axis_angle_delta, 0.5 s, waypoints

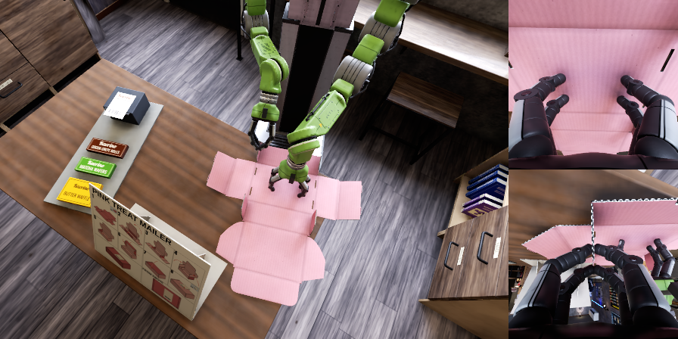R 445 -117 86, 70 -1 -71, 1 100 0, 0, tips 19 -6 146, 18 7 146, -18 6 146, -18 -5 146. L 551 9 20, 13 -2 -99, 1 100 -2, 80, tips 18 48 146, 18 -49 147, -18 -48 147, -18 48 147. Base. Camera 944 -49 880, -45 -7 -89, -22 98 3

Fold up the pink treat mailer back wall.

right position: 4.8 -0.1 0.6; rotation: 0.52 -0.85 -0.11 0.2; thumb: 0.0 1.3 -0.7; index: 0.0 -1.9 -1.0; middle: 0.0 -1.7 -1.0; ring: 0.0 1.9 -1.0
left position: -0.2 0.1 -1.2; rotation: 0.98 0.01 0.22 1.0; gripper: 8.4; thumb: 0.0 -0.1 0.1; index: 0.0 -0.4 0.0; middle: 0.0 0.0 0.0; ring: 0.0 0.0 0.0
base: 0.0 0.0 0.0
